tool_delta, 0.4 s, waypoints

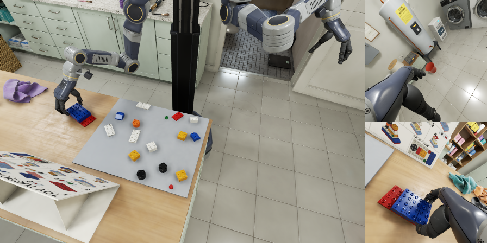R -490 673 647, 0 100 -1, -58 -1 -81, 57, tips 15 11 124, 24 83 125, 6 83 125, -10 42 56, -22 42 51. L 605 441 748, 0 100 0, -76 0 65, 96, tips 15 12 123, 21 -106 124, 4 -106 125, -13 -107 122, -28 -104 102. Base. Camera 702, 2 76 65, 100 -2 0

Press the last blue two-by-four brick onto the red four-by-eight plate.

R500499518501499500486t503533493i499483498m500483496r500500500l500500500 L500500500499499501500 B500500500
